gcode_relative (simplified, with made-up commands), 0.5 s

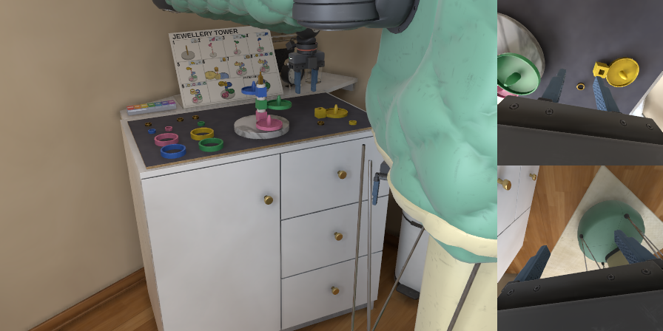R 442 -83 657, -14 10 -98, -56 -83 0, 110. L 817 96 914, 1 1 -100, 22 -97 0, 48. Camera -634 472 1329, 90 -11 -42, -13 -99 -3

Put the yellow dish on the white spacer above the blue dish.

T1 G91 G1 X-0.1 Y-0.9 Z-0.1 A0.1 B0.0 C0.0 S110.0
T2 G91 G1 X3.7 Y-46.5 Z-31.5 A-0.1 B0.7 C0.0 S47.8
